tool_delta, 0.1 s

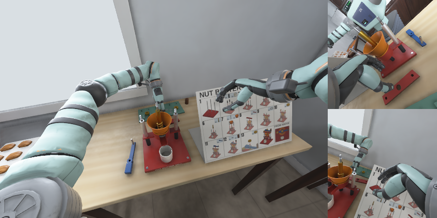R 164 214 270, -49 86 13, -4 -18 98, 26, tips 13 20 105, 20 59 105, 6 59 105. L -55 360 441, -2 100 1, -35 -1 94, 47, tips 13 -12 105, 20 -71 106, 5 -71 105. Base. Head 28 29. Camera 1323, -6 63 78, 100 9 0

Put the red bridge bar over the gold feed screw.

R500500500500500500499t500500500m500499500 L494500550501499500501t500502500i500501500m500500500 B500500500 E500500
